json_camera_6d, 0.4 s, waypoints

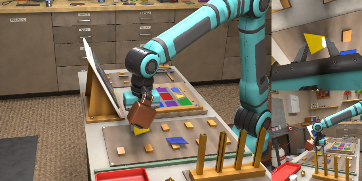R 17 119 1105, -1 91 41, 98 -7 19, 52. Camera 571, 1 -91 -41
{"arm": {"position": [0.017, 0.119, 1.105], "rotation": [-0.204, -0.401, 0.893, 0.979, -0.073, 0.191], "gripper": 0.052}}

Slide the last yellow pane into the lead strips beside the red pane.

{"arm": {"position": [0.026, 0.092, 1.109], "rotation": [-0.195, -0.408, 0.892, 0.981, -0.069, 0.183], "gripper": 0.047}}
